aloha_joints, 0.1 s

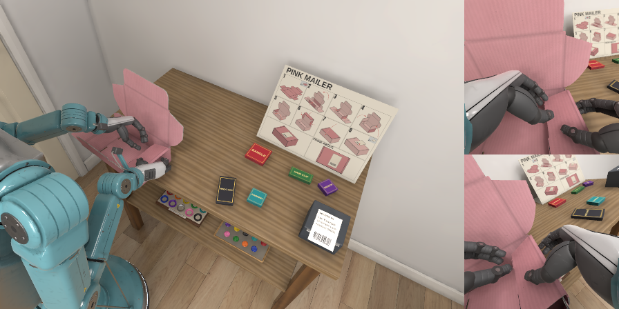R joints -13 2 -22 127 -24 -56 98, 422 -107 67, 57 60 -56, 61 -77 -20, 55, tips 18 10 125, 22 82 126, 4 79 125. L joints 31 15 -53 115 6 -72 80, 450 -45 102, 7 -58 -81, -99 -12 0, 22, tips 15 -25 125, 21 -62 126, 4 -62 125. Torso joints 321. Base. Camera -13 -574 841, 60 24 -76, 46 -88 8
[0.540, 0.258, -0.924, 1.999, 0.104, -1.255, 1.400, 0.23, 0.015, -0.025, 0.125, 0.021, -0.062, 0.126, 0.004, -0.062, 0.125, -0.235, 0.034, -0.377, 2.225, -0.412, -0.969, 1.712, 0.58, 0.018, 0.010, 0.125, 0.022, 0.082, 0.126, 0.004, 0.079, 0.125, 0.321, 0.000, 0.000, 0.000]

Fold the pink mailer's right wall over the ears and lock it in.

[0.511, 0.222, -0.937, 1.940, 0.042, -1.203, 1.439, 0.14, 0.015, -0.028, 0.125, 0.020, -0.062, 0.126, 0.005, -0.062, 0.125, -0.217, 0.093, -0.402, 2.226, -0.390, -0.979, 1.748, 0.62, 0.015, 0.009, 0.125, 0.022, 0.085, 0.126, 0.004, 0.085, 0.125, 0.321, 0.000, 0.000, 0.000]
